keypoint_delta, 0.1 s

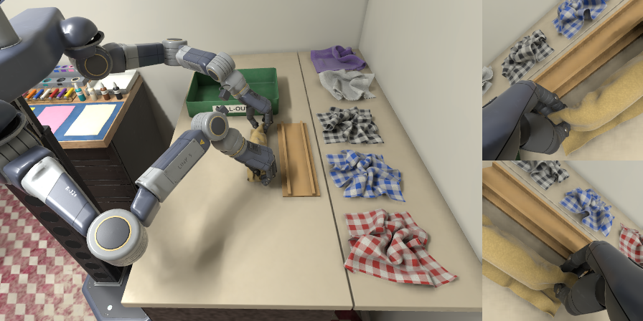R 10 620 583, -1 100 7, 100 0 6, 0, tips 17 46 121, 22 60 126, 4 56 124, -13 56 122, -29 58 110. L 18 620 784, -1 100 -7, -99 0 15, 0, tips 16 -47 120, 23 -61 126, 4 -53 123, -13 -55 122, -29 -57 110. Base. Camera 641, -5 70 72, 100 7 0

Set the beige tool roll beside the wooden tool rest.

R500501501463499496537500500t498472503i499513499m501518501r501515500l500516499 L500500500464499506538499495t499530504i497488498m500479502r500486500l501486499
